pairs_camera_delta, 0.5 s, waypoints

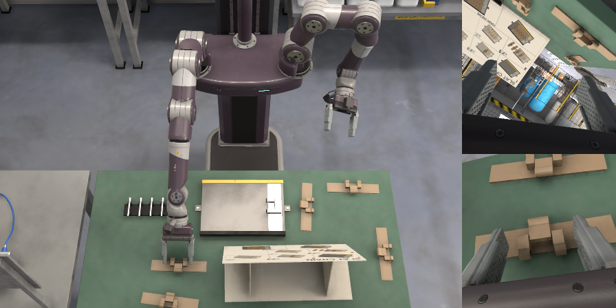R -179 356 1815, -1 99 15, -100 -1 3, 77. L 393 -85 1946, -15 98 -14, 91 20 36, 94. Base. Camera 1775, -2 -51 -86

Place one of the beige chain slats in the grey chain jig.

R: position x=+0 y=+8 z=+13 rotation rx=-0.1 ry=+0.0 rz=+0.1 | L: position x=+0 y=+0 z=+0 rotation rx=-0.1 ry=+0.0 rz=+0.0 | base forward=+0 left=+0 turn_left=+0.0
